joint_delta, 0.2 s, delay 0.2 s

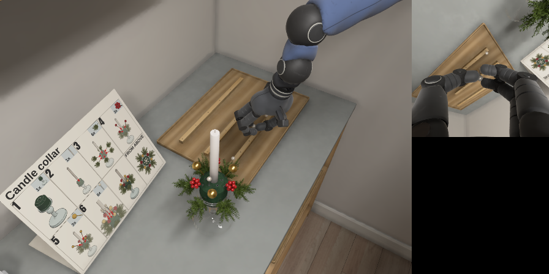R joints 95 66 -121 117 -54 -24 89, 676 -434 183, 30 -2 -95, 66 72 19, 2, tips 0 -14 159, 15 9 159, -15 12 161. Torso joints 921. Base. Camera 400 226 898, 38 -57 -73, -83 -56 0

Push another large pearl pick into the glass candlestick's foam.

R531475506587468497408499t500502499i500500500m500498499 T498
